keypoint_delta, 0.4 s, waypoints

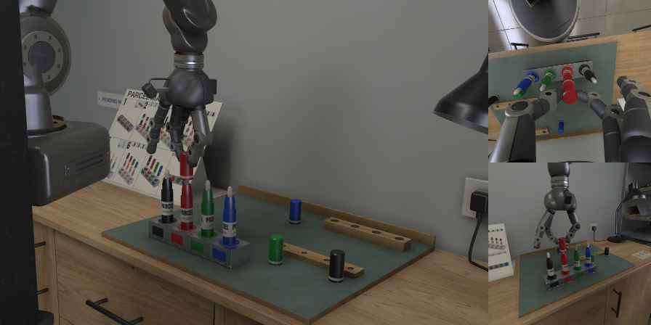R -113 268 1201, -3 100 5, -60 -5 80, 19, tips 0 -23 174, 30 94 177, 0 20 176, -30 94 176. Base. Camera 480, 0 23 97, 100 -2 0

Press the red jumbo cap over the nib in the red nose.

R500535500490500512508502488t500536480i500500500m500447464r500500500 B500500500
